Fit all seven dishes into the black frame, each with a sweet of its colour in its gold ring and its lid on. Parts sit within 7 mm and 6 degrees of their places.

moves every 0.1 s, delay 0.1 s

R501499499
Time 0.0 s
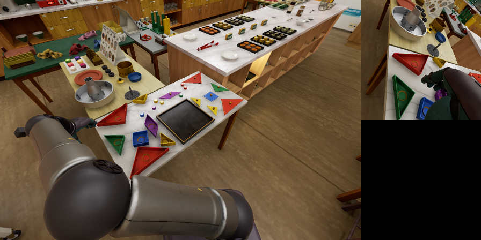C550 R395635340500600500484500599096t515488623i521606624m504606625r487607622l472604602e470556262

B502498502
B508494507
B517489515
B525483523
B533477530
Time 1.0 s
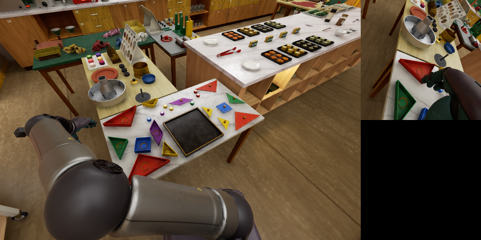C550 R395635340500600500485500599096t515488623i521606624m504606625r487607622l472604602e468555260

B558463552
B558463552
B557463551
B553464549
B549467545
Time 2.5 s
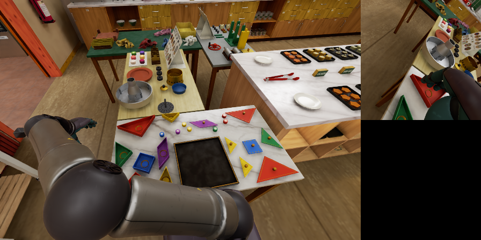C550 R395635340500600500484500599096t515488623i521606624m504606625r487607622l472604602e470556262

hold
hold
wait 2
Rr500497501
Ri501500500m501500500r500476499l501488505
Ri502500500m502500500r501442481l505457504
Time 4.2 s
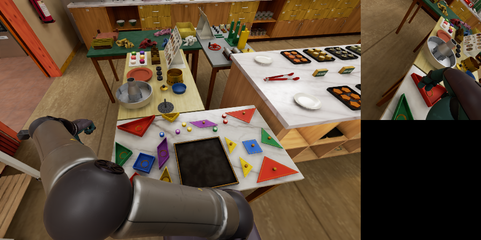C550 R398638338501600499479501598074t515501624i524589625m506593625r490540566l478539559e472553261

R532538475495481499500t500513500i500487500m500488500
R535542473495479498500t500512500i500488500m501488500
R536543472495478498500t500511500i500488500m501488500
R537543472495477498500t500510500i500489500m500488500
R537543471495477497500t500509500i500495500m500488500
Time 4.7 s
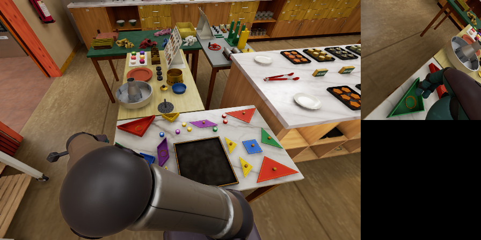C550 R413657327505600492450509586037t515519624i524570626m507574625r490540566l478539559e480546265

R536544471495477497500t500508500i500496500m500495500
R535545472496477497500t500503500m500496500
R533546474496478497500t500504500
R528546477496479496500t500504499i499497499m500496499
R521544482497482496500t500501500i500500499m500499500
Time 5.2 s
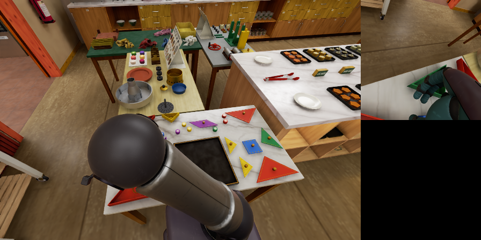C550 R427677315513598489425517564023t515527624i524565625m506566625r490540566l478539559e482546278

R513535489497487497500t500501500i500501500
R507524494498492499500
R503512498499496500500
hold
hold
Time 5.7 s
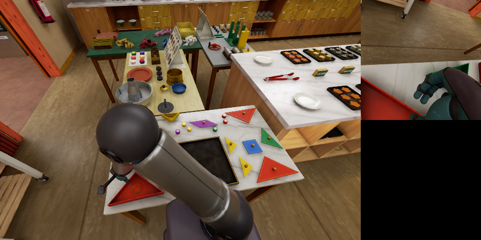C550 R430687312517598489418521553022t515528624i524566625m506566625r490540566l478539559e478551286

hold
hold
hold
R502499499
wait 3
R502504500
R502510500t500505500i500495500m500495500
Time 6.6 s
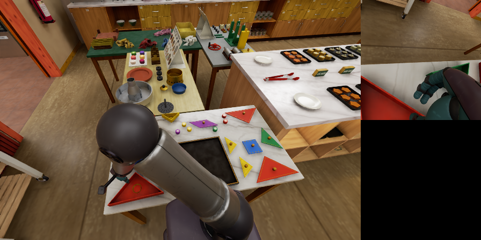C550 R431687312517598489418521553022t515528624i524566625m506566625r490540566l478539559e478551286

R502518500
R501523499500499500500i500495500m500494500
R501522499t500504500i500495500m500494500
R501518499t500504500i500495500m500494500
R501510500t500504500i500495500m500494500
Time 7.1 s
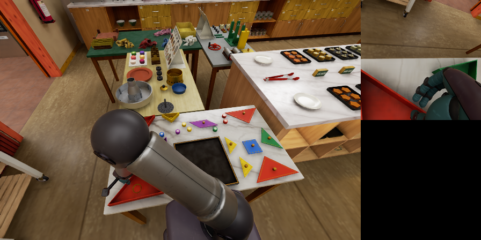C550 R431696312518598489417521552008t515535624i524559626m506557626r490540566l478539559e472557288

Rt500504500i500494500m500494500
R501501499t500504500i500494500m500495500
Rt500501500i500494500m500499500
Rt501509497i499497498m499496497r500500499l501500499
Rt502518493i498494496m499492495r500500497l501500497
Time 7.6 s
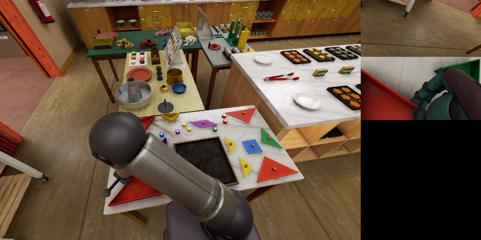C550 R431697312517598489417521552001t515537625i524552626m506553626r490540566l478539559e471558288

Rt503525488i497491494m499488493
R501498500t503523489m499489494r500500497
R501492500t502523490i497489496m499488494r499500497l500500498
R501485500m498488494l500500498
R501473499r500500497l501501498
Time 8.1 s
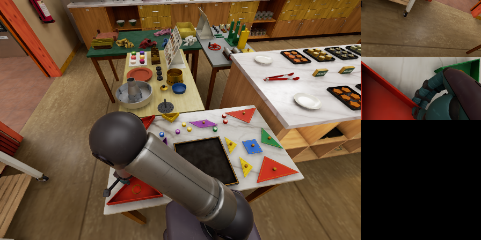C550 R431695312517598489417521552000t516539624i523553625m508552625r490540561l479539555e473557288

R502464499r500501497l501501498
R505458500
R513459502r500501497l500500498
R529469505
R546481507500501499500l500501498
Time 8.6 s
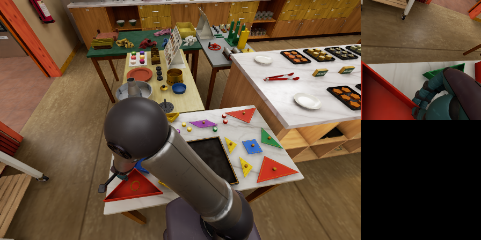C550 R435680313517598489417520552000t516539624i523553625m507551625r490541558l479540552e486545286

R558492509
R562497509r499501499l500501499
R564499510
R564500510
R565500510500501500500
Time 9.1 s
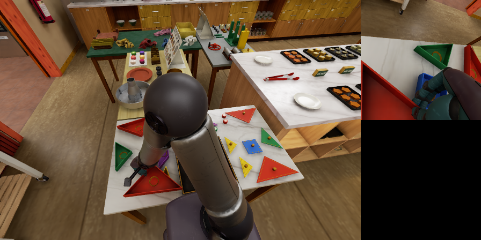C550 R461678317518598489418521553000t516539624i523553625m507551625r490542556l478541551e501539293

R564499510
R565499510
R564499510
R565500510e549497513
R564499510500501500500e552498510
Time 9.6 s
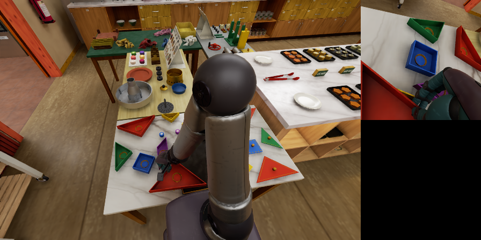C550 R488678321517598489418520554000t516539624i523553625m507551625r490542556l478541551e521537301

R565500510e555500506
R564500510e552501502
R561503510500501499500
R555506508
R542508506
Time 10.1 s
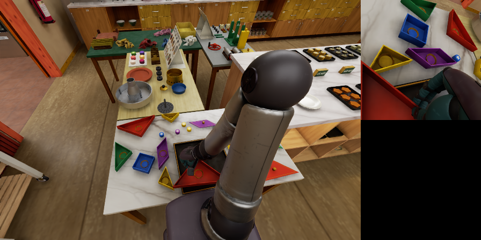C550 R515679326517598489419520555000t516539624i523553625m507551625r490542556l478541551e542537302

R529507503
R516505502t501523490i499490496r500501499
hold
hold
hold
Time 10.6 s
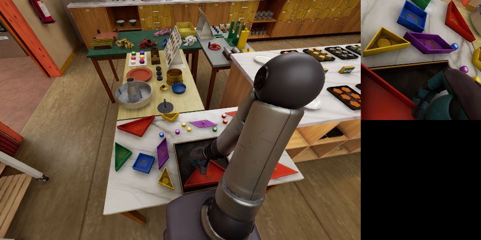C550 R522681327517598489419521555000t516539624i524552625m507551625r490543556l478542551e546539304

hold
hold
R499500498
hold
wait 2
R501504500
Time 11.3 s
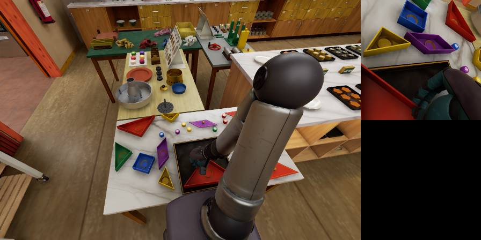C550 R522681327518598489419521555000t516539624i524552625m507551625r490543556l478542551e546539304

R502509501
R502514502499500500500
R502516501499499501500
R501516500499497502500
R501514499499495503500
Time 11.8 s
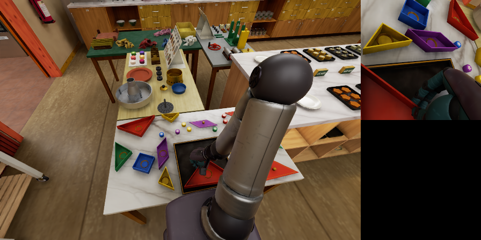C550 R523686328517598488419521554000t516539624i524552625m507551625r490543556l478542551e547544312

R501514498
R501515498
R500514498
R501511498
R501507498
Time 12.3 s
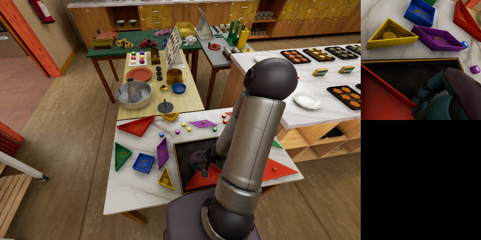C550 R523693327515598488416519551000t516539624i524552625m507551625r490543556l478542551e548550320

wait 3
Rt500518493i498494497m499492496
Rt500506498i499498499m500497499
Rt500499500i500501500m500501500
Rt500497500i500503500m500503500
Rt500495500i500505500m500505500
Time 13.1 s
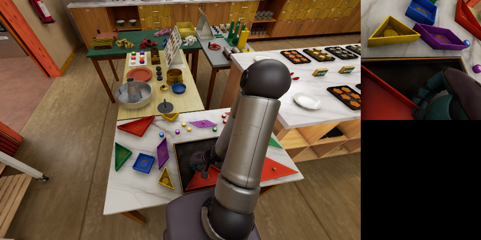C550 R523694327515598488416519551001t516537624i524553625m507552625r490543556l478542551e548551321

R501500499t500492500i501510500m500511500r500500503l500500503
Rt500495500i500508500r500499504l500499503
Rt500498500i500505500m499506500r500498507l501498506
Rr500499504l501498505
Rr500501504l500500503
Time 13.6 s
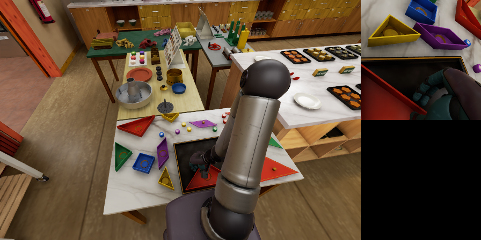C550 R523694327515598488416519551017t515530624i524563625m506563625r490541561l479540556e548551321

Rm500499500r500500502l500500502
R500496499r500500502l500500502
R500492499
R500486499r500499501
R498481501r500499501
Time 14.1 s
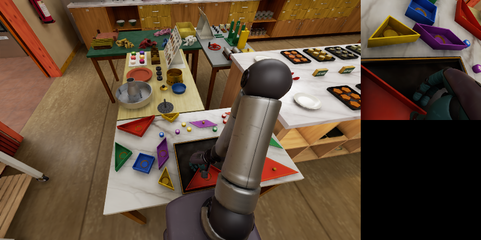C550 R523692327515598488416519551016t515531624i524563625m506562625r490541565l478539559e548549318

R490479508500502501500
R480479518500504501500t500497500i500503500m500504500
R467486529501506501500r500500501
R458492537501507500500
R452497541501508500500
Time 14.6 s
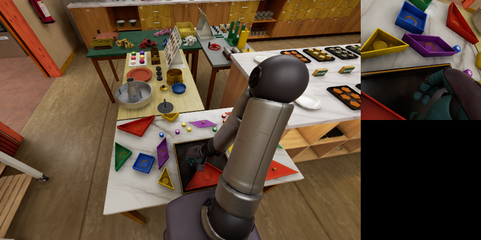C550 R515685334514598488419518555021t515529624i524565625m506565625r490540566l478539559e545544313

R451498542501509501500
R451499542501509501500
R452499542501509501500
R451499542501509501500
R452498542501509501500
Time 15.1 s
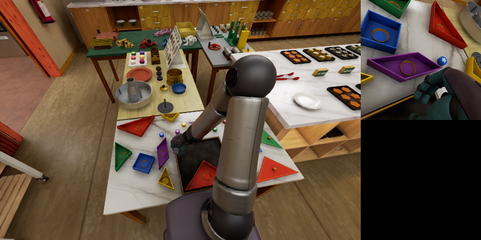C550 R494685353512598486426518565022t515528624i524566625m506566625r490540566l478539559e534549321

R452498543502508501500
R452499543502508500500
R452499542502509500500
R452499542501509501500
R452499542501509501500
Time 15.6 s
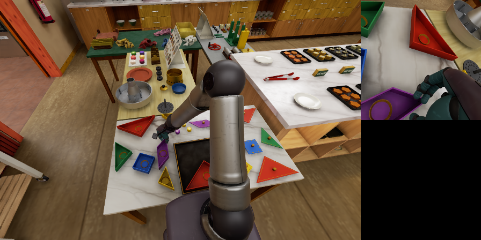C550 R472685371510599486436517575023t515528624i524566625m506566625r490540566l478539559e523556328

R452499543501509501500e477527518
R452499542502509500500e474528517
R452498542502509500500e473530516
R453498542502508500500
R453499542502508501500
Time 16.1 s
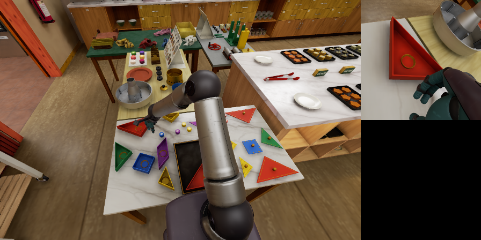C550 R451685390508599486446516583023t515528624i524566625m506566625r490540566l478539559e512569336

R453500542502509501500
R453502542502509501500
R455506540502509501500
R459510536502507500500
R470511527501506500500
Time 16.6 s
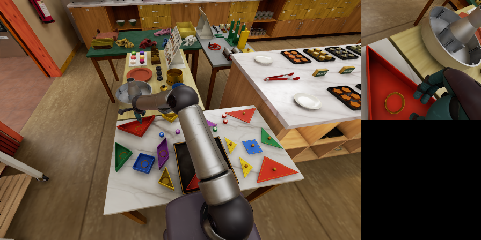C550 R430686409505599487457514589023t515528624i524566625m506566625r490540566l478539559e498589340

R480510518
R491505509501502501500
hold
hold
hold
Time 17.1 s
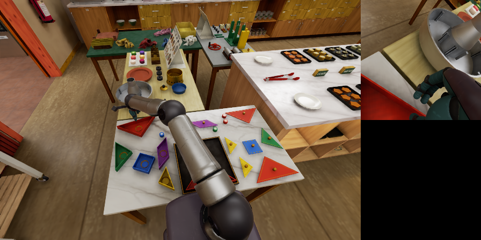C550 R423690415504599488461513591023t515528624i524566625m506566625r490540566l478539559e493598340

hold
hold
hold
R502498500
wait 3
R501503499
R501507499t500505500i500496500m500496500
R501514499501500499500
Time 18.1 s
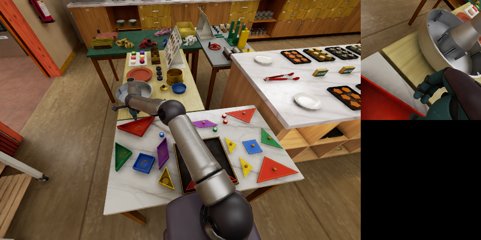C550 R423690415504599488461513591022t515528624i524566625m506566625r490540566l478539559e492599341

R501517499m500496500
R501517499t500504500i500496500m500496500
R501514499t500503500i500496500m500496500
Rt500503500i500496500m500496500
Rt499504500i500496500m500495500
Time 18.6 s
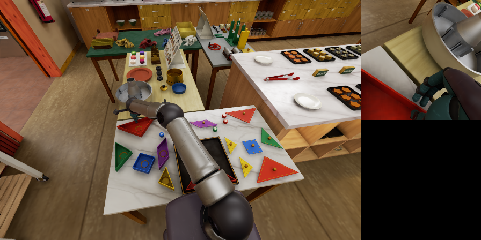C550 R423697415505599489461513591009t516535624i524559625m506559625r490540566l478539559e491604341

R501500499i500496500m500495500
Rt500504500i500496500m500495500
Rt500504500i500495500m500495500
Rt500499500i499495500m500501500
Rt501505498i499498499m500498498r500500499
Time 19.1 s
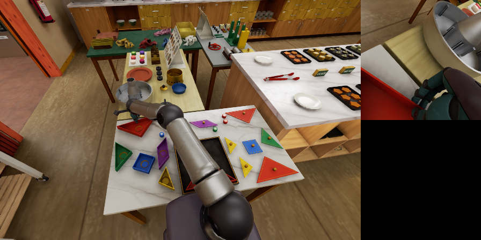C550 R423697415505599489461513591001t515538625i524553626m506554626r490540566l478539559e491604341

R501498498t502515494i498495497m499494496r500500497l501500498
R501492499t503524490i497492496m499489495
R501483499t503524490i497490496m499489495r500500497l501500497
R502470499i498490496r500500497
R503460498i498489495l501500498
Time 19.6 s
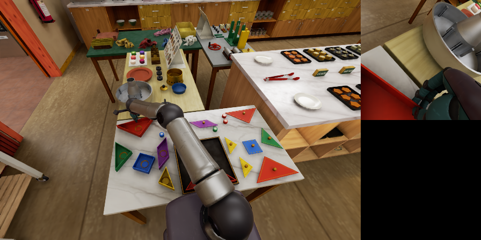C550 R423695415505599489461513591000t515540624i523554625m506552624r490540563l479540557e491600340

R507456493500496500500r500500497l500500498e516468500
R514459484499491500500t502522490l500500498
R527472472499485500500
R537484460500481500500r500501497l500501498
R544495453500478500500
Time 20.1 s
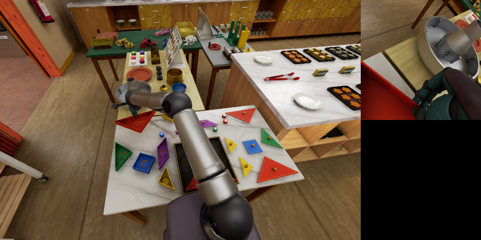C550 R429679409507599489451513586000t515540624i523554625m505552625r490540560l479540554e503582340

R546498450500477500500
R547499450499476500500r500501498l500501498
R547499449499476500500
R547499450499476500500
R546499450499477500500r499502499e561491497
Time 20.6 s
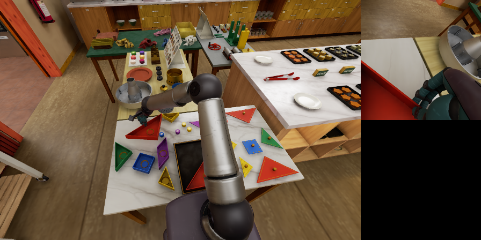C550 R448679388510599492425513564000t515540624i523554625m505552625r490542556l478541551e526567337

R546499450499477500500e563496497
R546499450499477500500e565501495
R547500450499476500500
R547500450499476500500
R547500450499476500500
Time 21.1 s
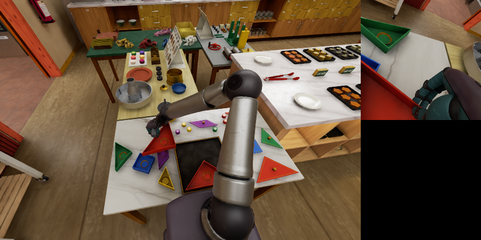C550 R468679367512599496407513534000t515540624i523554625m505552625r490543556l478541551e553566334

R546499451500477500500t501522491
R546499451500477500500
R546500451499477500500
R544503453499478500500e558524477
R540506457499479500500e550524478
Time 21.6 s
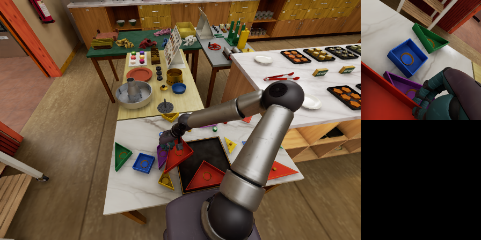C550 R488679346513599501401513500000t514540624i523553625m505552625r490543556l478541551e578572325

R531508466499484500500
R522508477499490500500
R511505487
hold
hold
